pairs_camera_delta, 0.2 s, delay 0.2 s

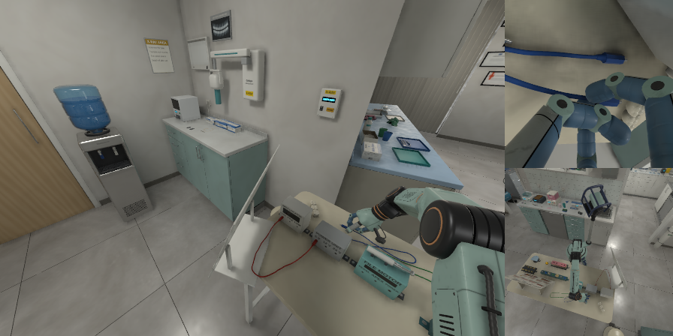R 427 278 747, -39 66 64, -74 -64 21, 14, tips 0 28 101, 7 2 129, -9 2 129. Base. Camera 1521, 0 -85 -52

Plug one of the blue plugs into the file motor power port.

position x=-2 y=-95 z=-58 rotation rx=+1.6 ry=+10.8 rz=+7.6 grip=-14 thumb thumb_x=+0 thumb_y=+0 thumb_z=+0 index index_x=-10 index_y=-2 index_z=-8 middle middle_x=+6 middle_y=+0 middle_z=-3 | base forward=+0 left=+0 turn_left=+0.0
